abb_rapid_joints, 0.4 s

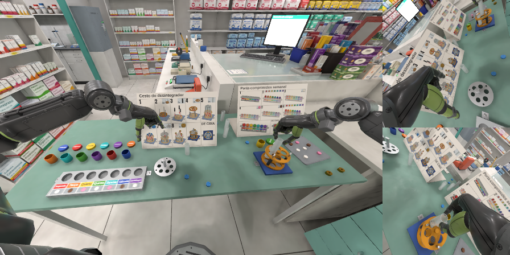R joints 84 60 -76 88 100 -64 -20, 543 -283 173, -2 1 -100, 70 71 0, 11, tips 15 29 124, 15 64 125, 7 44 63, -10 43 57, -22 41 51. L joints 94 72 -84 117 89 -62 11, 453 250 203, 0 0 -100, -82 58 0, 65, tips 15 7 124, 15 -101 125, 6 -43 74, -10 -40 66, -21 -39 59. Torso joints 463. Base. Camera 106 16 560, 74 14 -65, 19 -98 0
T_ROB_R: MoveAbsJ [83.8,60.2,-75.9,88.0,99.6,-63.9,-19.8], vmax, fine, tool0;
T_ROB_R: g_MoveTo 10.5;
T_ROB_R: Set_thumb [15.0,28.9,124.3];
T_ROB_R: Set_index [15.0,64.4,125.4];
T_ROB_R: Set_middle [6.8,44.5,63.1];
T_ROB_R: Set_ring [-9.7,42.6,56.8];
T_ROB_R: Set_little [-21.7,41.1,51.4];
T_ROB_L: MoveAbsJ [94.3,71.9,-83.5,116.7,89.3,-62.3,11.2], vmax, fine, tool0;
T_ROB_L: g_MoveTo 64.6;
T_ROB_L: Set_thumb [15.0,7.4,124.2];
T_ROB_L: Set_index [15.0,-101.4,125.1];
T_ROB_L: Set_middle [6.4,-43.1,74.5];
T_ROB_L: Set_ring [-9.8,-40.2,65.9];
T_ROB_L: Set_little [-21.3,-38.8,59.4];
Set_torso [463.0];
Set_base [0.0,0.0,0.0];

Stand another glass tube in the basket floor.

T_ROB_R: MoveAbsJ [82.5,60.4,-76.1,88.2,99.1,-62.7,-20.1], vmax, fine, tool0;
T_ROB_R: g_MoveTo 0.0;
T_ROB_R: Set_thumb [15.3,36.2,122.7];
T_ROB_R: Set_index [16.0,57.3,123.7];
T_ROB_R: Set_middle [6.8,44.5,63.4];
T_ROB_R: Set_ring [-9.8,42.2,57.1];
T_ROB_R: Set_little [-21.0,41.2,52.2];
T_ROB_L: g_MoveTo 63.9;
T_ROB_L: Set_thumb [15.0,7.2,124.3];
T_ROB_L: Set_index [15.0,-102.2,124.5];
T_ROB_L: Set_middle [6.4,-43.1,74.6];
T_ROB_L: Set_ring [-9.8,-40.2,66.0];
T_ROB_L: Set_little [-20.6,-38.9,59.5];
Set_base [0.1,0.1,0.0];
